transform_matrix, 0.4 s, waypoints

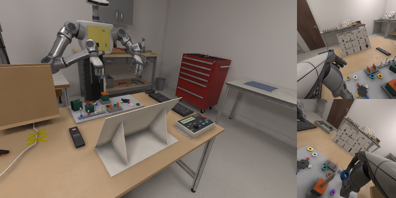R 578 -170 225, 1 -1 -100, 100 -1 1, 15, tips 16 29 122, 18 71 123, 7 49 68, -11 47 60. L 599 91 251, 0 -41 -91, -100 0 0, 104, tips 9 10 133, 25 -112 135, 7 -113 135, -11 -113 131. Base. Camera 1585 -525 557, -70 58 -42, 60 80 10
right matrix: 0.007 1.000 0.007 0.578 1.000 -0.007 -0.010 -0.170 -0.010 0.007 -1.000 0.225; gripper: 0.015; thumb: 0.016 0.029 0.122; index: 0.018 0.071 0.123; middle: 0.007 0.049 0.068; ring: -0.011 0.047 0.060
left matrix: 0.000 -1.000 -0.002 0.599 -0.912 0.001 -0.411 0.091 0.411 0.002 -0.912 0.251; gripper: 0.104; thumb: 0.009 0.010 0.133; index: 0.025 -0.112 0.135; middle: 0.007 -0.113 0.135; ring: -0.011 -0.113 0.131
base: 0.000 0.000 0.000

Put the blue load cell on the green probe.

right matrix: -0.171 0.985 -0.002 0.563 0.985 0.171 -0.008 -0.132 -0.008 -0.003 -1.000 0.246; gripper: 0.000; thumb: 0.016 0.037 0.120; index: 0.019 0.062 0.120; middle: 0.007 0.048 0.068; ring: -0.011 0.046 0.061
left matrix: -0.001 -1.000 -0.002 0.599 -0.912 0.001 -0.411 0.091 0.411 0.001 -0.912 0.251
